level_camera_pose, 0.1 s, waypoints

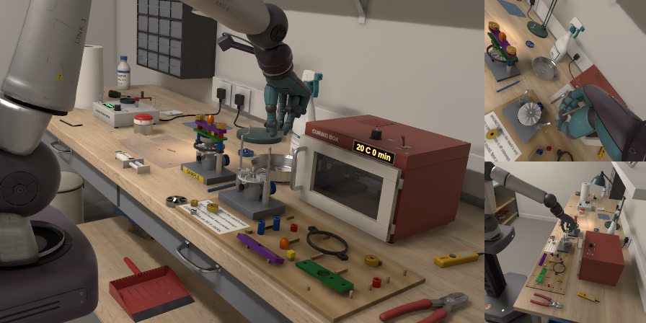R 92 258 1028, 0 100 -1, 53 1 85, 18, tips 16 30 124, 23 63 125, 6 62 125, -10 43 56, -22 42 51. Base. Camera 456, 2 31 95, 100 -7 0
R523564507500600499553501585018t500500500i500500500m500500500r500500500l500500500 B500500500

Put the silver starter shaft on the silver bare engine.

R516566511500600500515500599003t500515496i499493498m500493497l501499500 B500501500
